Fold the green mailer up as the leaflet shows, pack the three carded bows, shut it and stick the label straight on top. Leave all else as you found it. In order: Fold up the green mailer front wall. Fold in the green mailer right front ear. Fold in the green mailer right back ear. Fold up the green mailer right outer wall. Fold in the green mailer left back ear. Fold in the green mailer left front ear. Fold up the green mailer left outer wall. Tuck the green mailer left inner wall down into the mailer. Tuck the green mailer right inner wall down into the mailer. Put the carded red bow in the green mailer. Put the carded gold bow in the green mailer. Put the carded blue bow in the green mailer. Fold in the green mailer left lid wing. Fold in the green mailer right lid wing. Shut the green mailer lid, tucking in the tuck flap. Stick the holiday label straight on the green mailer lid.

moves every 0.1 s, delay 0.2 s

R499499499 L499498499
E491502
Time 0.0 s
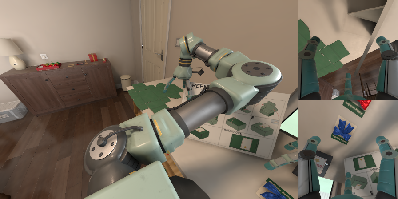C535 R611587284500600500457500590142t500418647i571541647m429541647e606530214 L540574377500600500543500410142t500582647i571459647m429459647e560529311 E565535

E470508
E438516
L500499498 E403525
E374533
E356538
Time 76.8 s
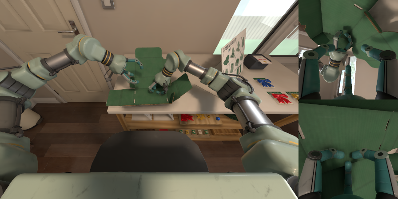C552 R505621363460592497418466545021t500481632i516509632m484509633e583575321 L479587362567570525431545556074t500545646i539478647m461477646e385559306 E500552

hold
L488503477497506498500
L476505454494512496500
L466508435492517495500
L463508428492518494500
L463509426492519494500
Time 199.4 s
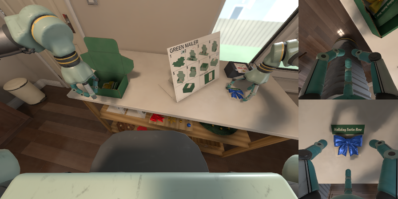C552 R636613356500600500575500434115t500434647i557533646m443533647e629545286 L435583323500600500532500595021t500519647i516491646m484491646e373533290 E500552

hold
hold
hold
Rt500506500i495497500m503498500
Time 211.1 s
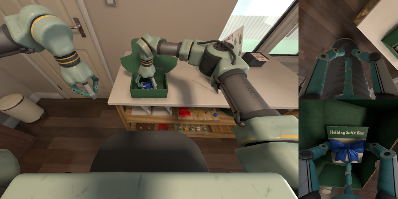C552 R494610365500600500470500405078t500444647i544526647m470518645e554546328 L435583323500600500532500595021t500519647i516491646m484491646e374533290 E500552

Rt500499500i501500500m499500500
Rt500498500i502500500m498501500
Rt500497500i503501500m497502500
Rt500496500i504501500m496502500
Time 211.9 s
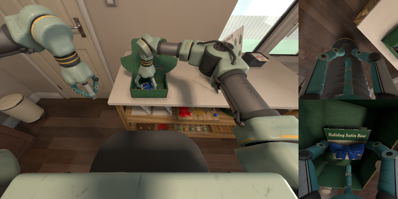C552 R494610365500600500470500405099t500435647i552530647m459524646e554546328 L435583323500600500532500595021t500519647i516491646m484491646e374533290 E500552

Rt500505500m496502500
Rt500505500
hold
hold
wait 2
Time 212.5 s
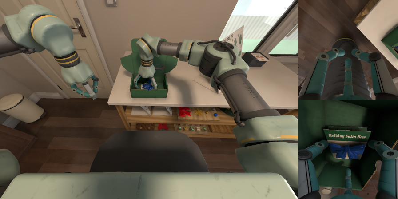C552 R494610365500600500470500405109t500437647i554532647m446531646e554546328 L435583323500600500532500595021t500519647i516491646m484491646e374533290 E500552

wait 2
R501498499
R501488499
R501476499
R502460497
R504448495
R513443487
R522444478
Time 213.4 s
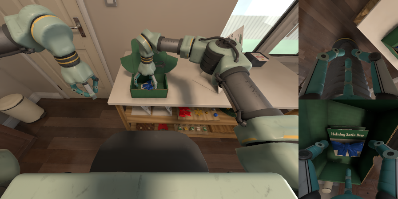C552 R494605365500600500470500405109t500437647i554532647m446531646e554542328 L435583323500600500532500595021t500519647i516491646m484491646e374533290 E500552

R532452467
R538459461
R539467460
R535473465
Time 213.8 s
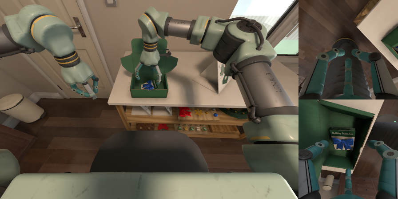C552 R499588360500600501470501405109t500437647i554532647m446531646e562531325 L435583323500600500532500595021t500519647i516491646m484491646e374533290 E500552

R524483475
R513490486
hold
hold
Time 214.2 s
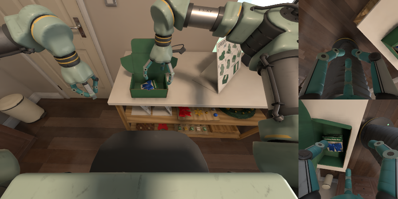C552 R510579349499600501470501405109t500437647i554532647m446531646e575525321 L435583323500600500533500595021t500519647i516491646m484491646e374533290 E500552

hold
hold
R508494503500498501500t500507500i494496500m507496500 L507493508500497499500
R515489507500497501500t500511500i490494500m511494500 L512487518500495499500
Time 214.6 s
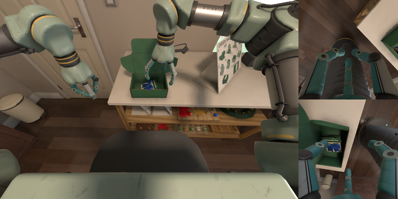C552 R511578348500600500470500405109t500437647i554532647m446531646e577524321 L435583323500600500532500595021t500519647i516491646m484491646e374533290 E500552

R521484512500495502500t500510500i490494500m511494500 L517482527499492498500
R524483513500495503500t500507500i490494500m511494500 L519481530499492498500
R524483513500494503500t500504500i490494500m511494500 L519481531499491498500
R524483513500494503500t500504500i490494500m510494500 L518481530499491498500
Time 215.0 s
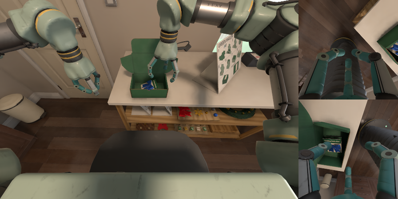C552 R515575350499600500472500404090t500447647i546527647m455526646e579523320 L437580328501600499528500596021t500519647i516491646m484491646e377531293 E500552

R523483513500494503500t500506500i490494500m510494500 L518480530499491498500
R523483513500494503500t500512500i489494500m510494500 L517480530499491498500
R523483513499494503500t500512500i489494500m510494500 L518480531500491498500
R522483513500494502500t500512500i489494500m510494500 L518481531500491498500
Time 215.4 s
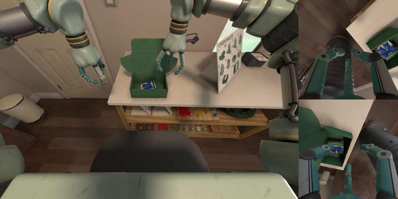C552 R522570355495600499479499402068t500453647i535520647m467519647e583520317 L443575338504600498519501598021t500519647i516491646m484491646e384528299 E500552

R521484515500495502500t500512500i489494500m510494500 L518481531500492498500
R520486517500495502500t500512500i495497500m504497500 L517481530499492498500
R519487519500495502500t500512500i495497500m505497500 L517482531499492498500
R518487520500495502500t500502499i495497498m505497498 L516483532500492498500
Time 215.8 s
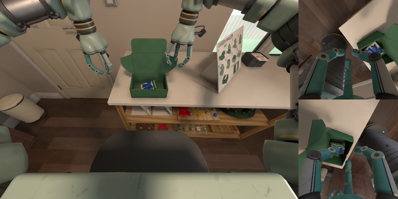C552 R528565359493600498485497401039t500468647i522513647m479513647e586518315 L448569348506600497509502600021t500519647i516491646m484491646e392524305 E500552

R515490521t500504498i490494496m510494496 L515484533500492498500
R511493523500497501500t500501500i499499500m501500500 L514485533500493498500
R507496524t500505499i497498499m502499499 L511489534500495499500
R504498525t500507498i495497498m504498498 L508493535500496499500
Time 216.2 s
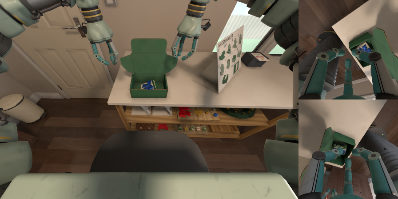C552 R534562366490599498491497400022t500477646i515509645m485508645e585516315 L453564359509600497500503600021t500519647i516491646m484491646e401521310 E500552

R503499525t500499501i502501501m498501501 L505497536
R502500523t500500501i499500500m501499500 L504498535501498500500
R502500520t500498502i505503503m495503503 L503500531501499500500
R501501517 L502500526
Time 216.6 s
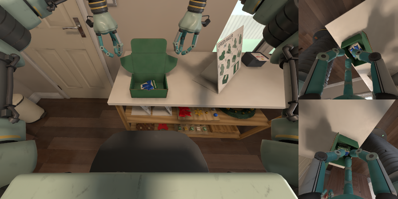C552 R536561374490599497492496400013t500483645i511506644m488507644e578516317 L456561370510599496495504600021t500519647i516491646m484491646e413519314 E500552

R501501516i504502501 L501501523
R500500514i502501500 L500501520
R500500509 L500500513
L500500506
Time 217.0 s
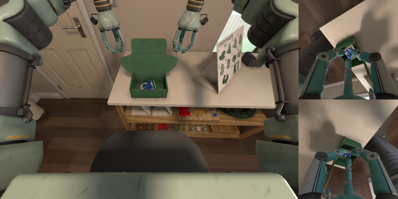C552 R536561381490599497492496400021t500481647i516509647m484509647e571517319 L457561380511599497494504600021t500519647i516491646m484491646e424519318 E500552

hold
hold
hold
hold
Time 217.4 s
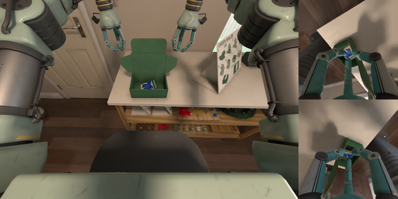C552 R536562384490599497492496400022t500480647i517510647m483510647e566518320 L457562384511599497494504600021t500519647i516491646m484491646e430520319 E500552

hold
hold
R499500497 L500500496
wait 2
L500499496
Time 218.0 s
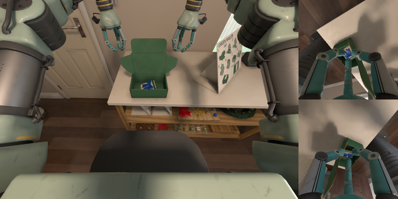C552 R536562384490599497492496400022t500480647i517510647m483510647e566518320 L457562384510599497494503600021t500519647i516491646m484491646e430520319 E500552

hold
hold
hold
R499509498 L501510498
R498520498499499501500 L502520499499501500500
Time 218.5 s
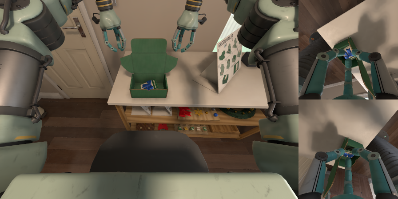C552 R536562384490599497492497400022t500480647i517510647m483510647e566518320 L457562384510599497494503600021t500519647i516491646m484491646e430520319 E500552

R497529498 L503529499
R496532498 L503532498
R496531498500500500500 L503531497
R497528497 L503529496
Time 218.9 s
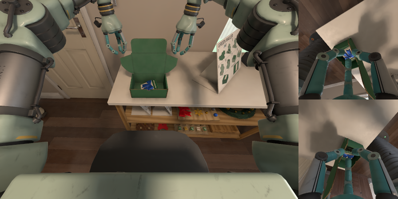C552 R535567384489599496493496400022t500480647i517510647m483510647e568521321 L457567384510599496495504600021t500519647i516491646m484491646e429522320 E500552

R498519496 L502519496
R499510497 L501510497
hold
hold
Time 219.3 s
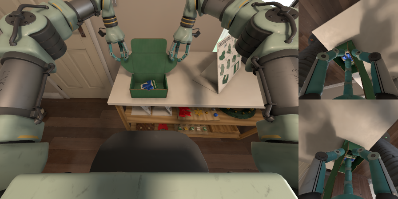C552 R534576384490599496493496400022t500480647i517510647m483510647e571526322 L458576384510599496495504600021t500519647i516491646m484491646e425528321 E500552

hold
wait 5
Rt500505500i496498500m505497500 Lt500495500i496502500m504502500
hold
Rt500506500i496497500m505497500 Lt500495500i496503500m504502500
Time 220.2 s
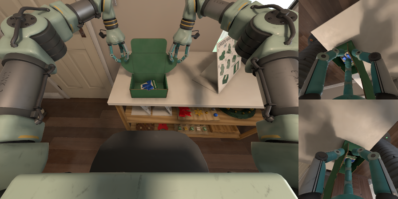C552 R534577384489599496493496400022t500481647i516510647m484510647e572526322 L458577384510599496495504600021t500519647i516491646m484491646e424528321 E500552

Rt500506500i495497500m505497500 Lt500495500i496503500m504502500
Rt500506500m505497500 Lt500495500i496503500m504502500
Rt500506500i495497500m505497500 Lt500495500i495502500m504502500
Rt500500499i495497500m506496499 Lt500500499i495502500m505503500
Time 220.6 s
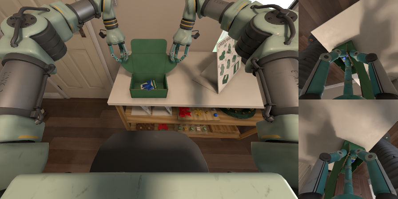C552 R534577384489599496493496400009t500488647i511506647m489506647e572526322 L458577384510599496495504600009t500512647i511494647m488493647e424528321 E500552

Ri497498500m506496499 Lt500500499i500500499
Rt500511495i490494494m511492493 L500499498i501500499m506504499
Rt500520491i482490486m519488485 Lt500495498i494504497m506504497
Rt500525486i475486479m525484477 Lt500487493i484510490m515509489
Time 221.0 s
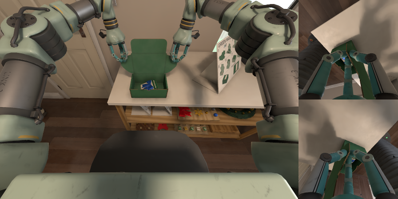C552 R534577384489599496493496400003t500488647i508504647m494505648e572526322 L458577384510599496495504600004t500512647i508495647m492495648e424528321 E500552

Rt500522486 Lt500480488i475514482m522514481
Ri477485480 Lt500478487i475515480m524515479
Ri477486481m523484480 Lt500479488
hold
hold
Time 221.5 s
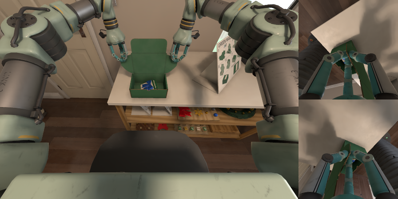C552 R534577384489599496493496400000t500492646i506504646m495505646e572527322 L458577384510599496495504600000t500509646i505497645m495496646e424528321 E500552

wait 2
R500499496500503500500 L500499496500497500500
R499499493501509500500 L501498493501491500500
R498499490501515499500 L502498490501485500500
R497498487502520499500 L502498487502480501500
R495498485501523499500 L503499485502477501500
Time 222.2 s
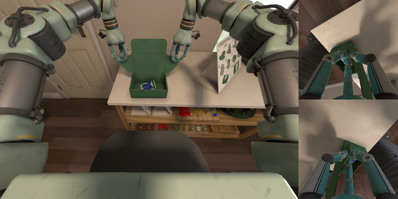C552 R534577383489599497488496401000t500492646i506504646m495505646e573526322 L459577383510599497490504599000t500509646i505497645m495496646e423528321 E500552

R494498485502524500500 L504499485502475501500
R494499486501524500500e511507498 L506499485501475500500
R493499486501524500500 L507499486501475500500
R492499487501524500500 L509498486501475499500
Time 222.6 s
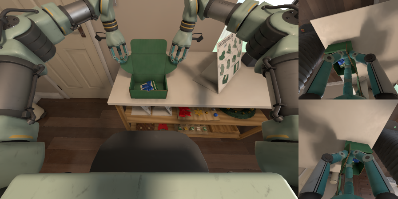C552 R533577379490600502464498407000t500492646i506504646m496505646e578526320 L459577379509600502466501594000t500510646i506497645m495496646e417529319 E500552

R491499487501524500500t500522486m521484481 L509499487501475500500
R490499488502524500500m523484480 L510498487502476500500
R490499488502524500500 L510499488502476500500
R489499489502525501500 L511499488502476499500e500509503
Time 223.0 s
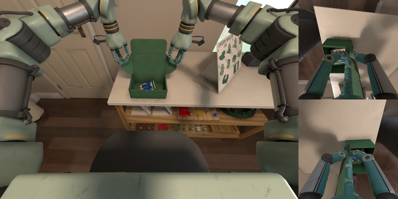C552 R531577376492600506441500420000t500491647i506504646m496505646e582527319 L461577376508600506441500581000t500510646i505497645m495497646e413530318 E500552

R489499489501525501500 L511500489501475499500
R488500490501524501500 L511500490501475499500
R488500491501524501500 L511500491501475499500
R488500492502524501500 L512499491502476499500
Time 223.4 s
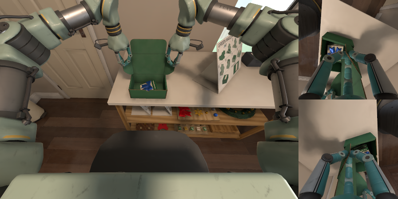C552 R529577373493599510421501439000t500491647i506504646m496505646e584528319 L464577373506599510421499562000t500510646i505497645m495497646e411532318 E500552

R487500492502524501500 L512500492502476499500
R487500493501524501500 L513500492502476499500
R487500494501524501500 L513500494501475499500
R487500495501524501500 L513500495501475499500
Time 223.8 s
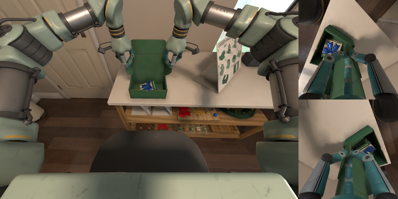C552 R525578371496599513407501462000t500491647i506504646m496505646e583529320 L467578371504599513408499538000t500510646i505497645m494497646e411533319 E500552

R487500495502524501500 L513500495501475499500
R487502494504524502500 L513501494504476499500
R488503492507523502500 L513503491507477498500
R489505490510521502500 L512505490510478497500
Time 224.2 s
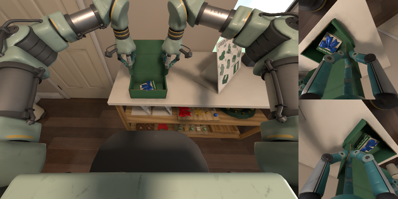C552 R522578369498599515401500488000t500492647i506504646m496505646e581529321 L471578369501599515401499511000t500510646i505497645m494497646e414534320 E500552

R490507488513520502500 L511506488513480497500
R492510486516517503500 L508509486515483497500i477514481
R494513484519512503500 L506512484519487497500
R497516483522506502500 L503515482521493498500
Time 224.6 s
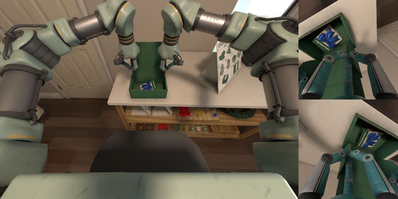C552 R518580367501596526401498512000t500492647i506504646m496505646e580531321 L475580367498597526401502487000t500510646i505497645m494497646e414536320 E500552

R500517482523500500500 L501517481523499500500
R503517483521494497500 L498517482521506502500
R505515485518489495500 L495516485518511505500
R507511489512486493500 L493512489513515507500
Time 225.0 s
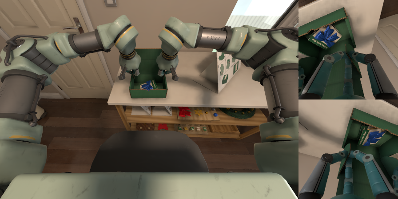C552 R517585363502588548402493517000t500492646i506504646m496505646e584535321 L475584362497588547402507481000t500510646i505496645m494497646e410541320 E500552

R508507493507484492500 L492507493508516508500
R507503496503486493500 L493503496504514507500
R505500498501491495500 L495501498501509505500
hold
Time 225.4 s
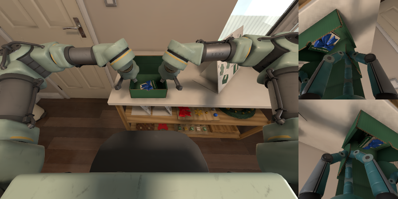C552 R520588360500580560400498502000t500492646i506504646m495505646e589537320 L473588359499580560400501497000t500510646i505496645m494497646e405544318 E500552

R501499499
hold
hold
hold
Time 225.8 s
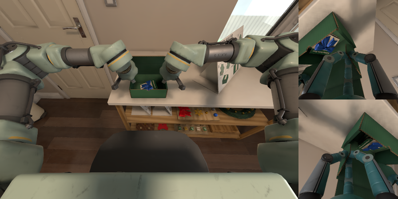C552 R520588360499580560400501496000t500492646i506504646m495505646e591537319 L473588359500580560400498502000t500510646i505496645m494497646e403543317 E500552

hold
R501498500
hold
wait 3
Rt500512494i488492492m513491491
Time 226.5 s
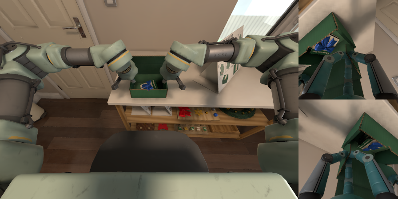C552 R521588360499580560400501496000t500491647i506505646m495505647e591537319 L473588359500580560400498502000t500510646i505496645m494497646e403543317 E500552

Rt500501500i499500500m501500500
Rt500499500i501501500m499501500
R500499499t500498499i502501499m498501499
Rt500497499i503501499m497501499
Rt500492500i507503500m492503500
Rt500484500i515507501m484507500
Rt500479500i521511501m479510500
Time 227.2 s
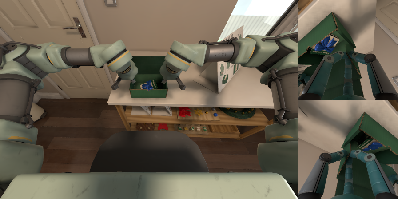C552 R521588360499580560400501496007t500488646i509507646m492507646e591537319 L473588359500580560400498502000t500510646i505496645m494497646e403543317 E500552

Rt500480500i520511501m480510500
Ri513507500
hold
Rm496502500
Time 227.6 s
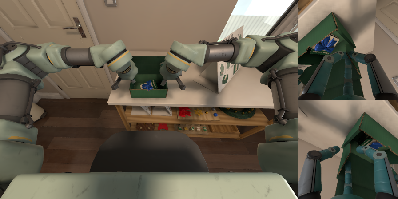C552 R521588360499580560400501496053t500464647i530518647m471517646e591537319 L473588359500580560400498502000t500510646i505496645m494497646e403543317 E500552

Rm497501500
Rm497501500
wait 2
Rm499500500
hold
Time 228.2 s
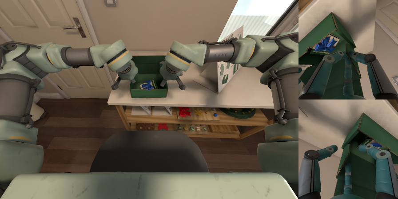C552 R521588360499580560400501496062t500461647i533519647m465520646e591537319 L473588359500580560400498502000t500510646i505496645m494497646e403543317 E500552

R500493495
R500483487
R499472480499495498500
R497463476497487494500m501500500
R496462478495478490500
R494465482493471486500
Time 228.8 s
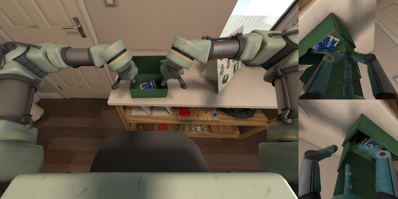C552 R520583356498580560400502494062t500461647i533519647m465520646e591534318 L473588359500580560400498502000t500510646i505496645m494497646e403543317 E500552

R493470487492467485500
R492473489491465484500
R492474490491464484500
R492474490491464484500
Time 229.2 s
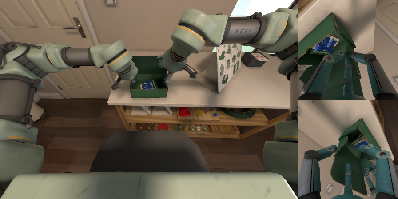C552 R519573351493585553408515463062t500461647i534519647m466520647e592525315 L473588359500580560400498502000t500510646i505496645m494497646e403543317 E500552

R492474490491464484500
R492474490491464484500
R492474490491464484500
R492474490492464484500
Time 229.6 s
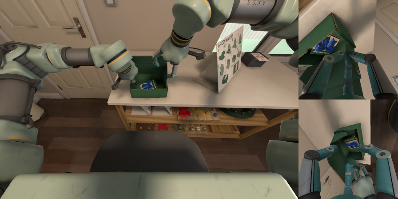C552 R516565347491591540433524430062t500461647i534519647m466520647e591518312 L473588359500580560400498502000t500510646i505496645m494497646e403543317 E500552

R491474490492464484500
R491474491492464484500
R486472502492468485500
R477468522494475489500
